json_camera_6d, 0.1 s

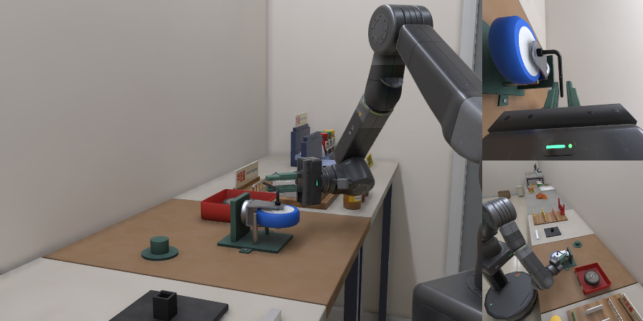R 72 55 1156, -97 5 -26, -1 -99 -16, 15. Base. Camera 375, -1 -99 -17
{"arm": {"position": [0.072, 0.055, 1.156], "rotation": [0.262, 0.157, -0.952, -0.007, -0.986, -0.164], "gripper": 0.015}, "base": [0.000, 0.000, 0.000]}

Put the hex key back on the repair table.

{"arm": {"position": [0.066, 0.053, 1.166], "rotation": [0.261, 0.159, -0.952, -0.007, -0.986, -0.166], "gripper": 0.015}, "base": [0.000, 0.000, 0.000]}
